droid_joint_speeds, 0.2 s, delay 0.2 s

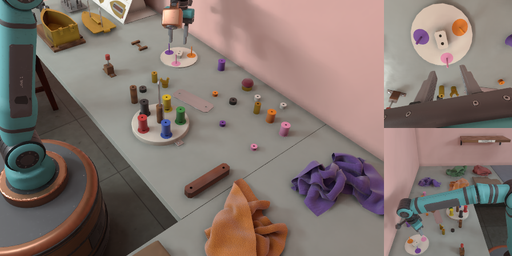R joints 0 11 94 -10 85 138, 727 -42 100, -17 -17 -97, 69 -72 1, 46. Base. Camera 28 -1089 817, 44 58 -69, 82 -58 3

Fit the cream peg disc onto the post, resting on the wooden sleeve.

[-0.02, 0.04, 0.06, -0.02, -0.11, 0.04, 0.58, 0.000, 0.000, 0.00]
